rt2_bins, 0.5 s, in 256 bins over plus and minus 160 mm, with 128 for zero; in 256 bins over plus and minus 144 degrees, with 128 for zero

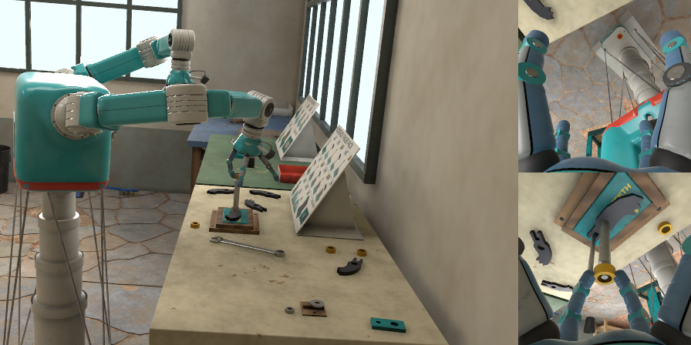R 476 -313 149, -7 22 -97, -90 42 15, 108, tips 0 -98 106, 101 0 104, 0 23 126, -23 0 126. L 350 -55 295, 0 0 -100, 0 -100 0, 126, tips 0 73 123, 73 0 123, 0 -73 123, -73 0 123. Base. Camera -127 -1811 549, 39 89 -23, 92 -38 8

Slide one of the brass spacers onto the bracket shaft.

0 129 128 106 128 128 128 67 128 128 128 128 128 128 128 128 128 128 128 128 128 128 128 128 128 128 0 128 128 128 128 128 128 128 128 128 128 128 128 128 128 128
